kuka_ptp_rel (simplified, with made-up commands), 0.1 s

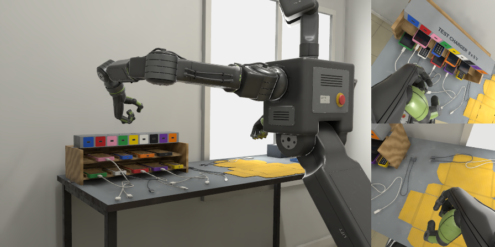R joints 113 63 -125 111 -72 45 -126, 424 -188 161, -40 53 -74, 89 3 -46, 13, tips 17 26 106, 18 65 106, 6 44 74, -10 40 65, -21 39 59. L joints 117 78 -115 76 -51 77 -121, 472 417 268, -5 -90 -42, -55 -33 77, 12, tips 17 -28 106, 17 -66 107, 6 -43 74, -10 -40 66, -22 -39 60. Torso joints 424. Base. Camera -751 1051 303, 82 -57 -5, -57 -82 1

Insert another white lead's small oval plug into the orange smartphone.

R: PTP_REL {A1 -2.51, A2 -2.95, A3 0.32, A4 1.54, A5 -4.68, A6 -4.08, A7 0.69}
R: GRIP(12.9)
R: SET_thumb({thumb_x 0.8, thumb_y 1.3, thumb_z 0.1})
R: SET_middle({middle_x 0.0, middle_y 1.0, middle_z 0.2})
R: SET_ring({ring_x 0.0, ring_y 0.0, ring_z 1.0})
L: GRIP(11.5)
